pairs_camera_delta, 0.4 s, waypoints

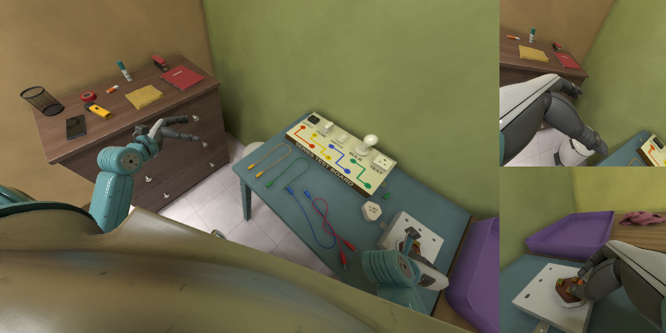R 481 256 477, 55 -8 83, 68 62 -39, 10, tips 15 28 125, 15 64 126, 6 43 74. L -198 -127 554, 81 -16 56, 51 67 -54, 96, tips 15 12 123, 21 -106 124, 4 -106 125. Base. Camera 617, 0 -54 -84

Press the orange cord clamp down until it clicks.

R: position x=+0 y=+2 z=+0 rotation rx=+0.0 ry=+0.1 rz=+0.0 grip=-10 thumb thumb_x=+0 thumb_y=+9 thumb_z=+0 index index_x=+1 index_y=-10 index_z=+0 middle middle_x=+0 middle_y=+0 middle_z=+0 | L: position x=+0 y=-1 z=+0 | base forward=+0 left=+0 turn_left=+0.0
